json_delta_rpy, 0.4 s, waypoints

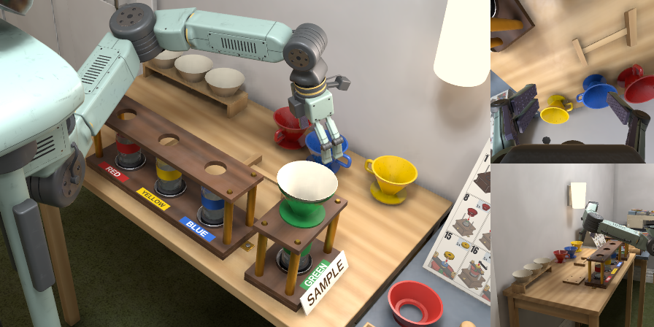R 728 -256 159, 24 -11 -97, 43 90 0, 112. Base. Camera -180 -765 906, 62 48 -62, 65 -76 6

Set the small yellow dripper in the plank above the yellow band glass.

{"arm": {"position": {"x": 90.4, "y": -90.1, "z": -30.0}, "rotation": {"roll": -3.0, "pitch": -6.0, "yaw": 26.2}}, "base": {"forward": 0.1, "left": 0.0, "turn_left": 0.0}}
